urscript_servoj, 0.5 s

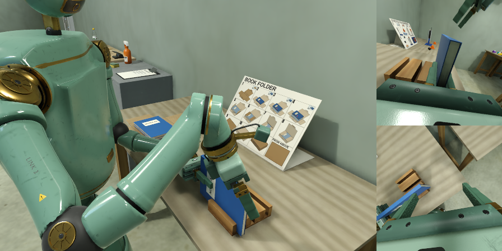R joints 51 41 -32 109 93 -125 -106, 536 -266 217, 42 6 -90, 14 -99 0, 110. L joints 10 -1 -24 87 -104 39 -95, 482 -73 92, 53 -85 -1, -85 -53 0, 12. Torso joints 389. Base. Camera 433 -713 592, -3 90 -43, 100 3 -1
servoj([0.8981, 0.7103, -0.5663, 1.8940, 1.6165, -2.1737, -1.8465]) # right
rq_move(0) # right
servoj([0.1802, -0.0260, -0.4209, 1.5160, -1.8147, 0.6826, -1.6509]) # left
rq_move(227) # left
set_torso([0.389])
set_base([0.000, 0.000, 0.0000])

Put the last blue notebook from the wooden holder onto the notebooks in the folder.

servoj([0.8979, 0.7110, -0.5664, 1.8958, 1.6171, -2.1744, -1.8451]) # right
servoj([-0.0659, 0.2138, -0.2870, 1.8981, -1.7665, 0.7953, -1.5836]) # left
rq_move(255) # left
set_base([0.000, 0.000, -0.0002])
